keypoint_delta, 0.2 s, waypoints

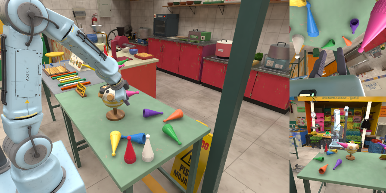R -91 383 761, 37 88 28, -13 -25 96, 30. Camera 1421, 0 44 90, 100 1 0

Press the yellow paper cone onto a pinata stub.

R491521479508498490478517484
